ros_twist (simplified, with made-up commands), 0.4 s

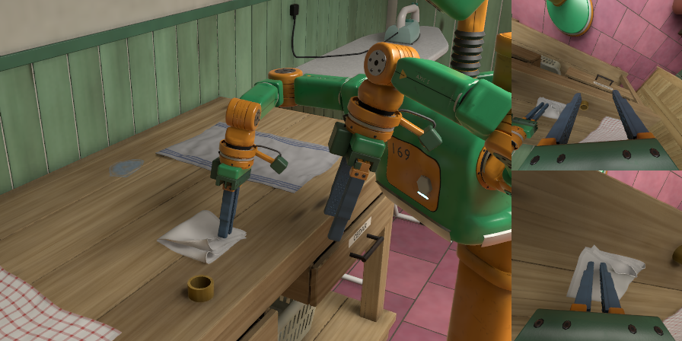R 360 -242 868, 17 1 -98, 68 72 13, 11. L 314 70 1037, 24 -11 -96, 43 90 0, 60. Camera 718 715 1451, -37 -83 -41, -92 40 0

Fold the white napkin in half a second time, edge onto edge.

right_twist: {linear: {x: 0.014, y: 0.016, z: 0.000}, angular: {x: 0.00, y: 0.01, z: 0.00}}
right_gripper: {position: 0.030}
left_twist: {linear: {x: -0.001, y: 0.000, z: 0.000}, angular: {x: 0.00, y: 0.00, z: 0.00}}
left_gripper: {position: 0.060}
